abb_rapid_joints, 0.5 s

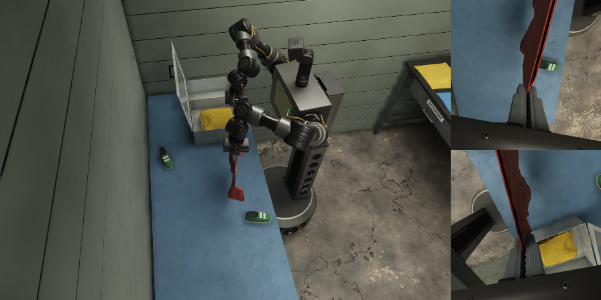R joints 141 -2 -101 97 -69 49 119, 400 24 506, 0 0 -100, 96 -27 0, 3. L joints 145 33 -125 101 -83 43 40, 481 305 505, 0 0 -100, -96 28 0, 2. Torso joints 780. Base. Camera 761 1177 1772, -15 -58 -80, -97 25 0
T_ROB_R: MoveAbsJ [141.1,-1.6,-100.7,97.1,-69.3,49.0,119.0], vmax, fine, tool0;
T_ROB_R: g_MoveTo 3.1;
T_ROB_L: MoveAbsJ [145.2,32.9,-124.6,100.5,-83.2,43.4,39.8], vmax, fine, tool0;
T_ROB_L: g_MoveTo 2.5;
Set_torso [780.3];
Set_base [0.0,0.0,0.0];

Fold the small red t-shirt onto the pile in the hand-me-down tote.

T_ROB_R: MoveAbsJ [146.8,-3.1,-103.1,90.3,-72.1,56.6,111.8], vmax, fine, tool0;
T_ROB_R: g_MoveTo 5.7;
T_ROB_L: MoveAbsJ [151.1,27.6,-131.2,93.7,-84.2,50.8,32.4], vmax, fine, tool0;
T_ROB_L: g_MoveTo 0.0;
Set_torso [734.6];
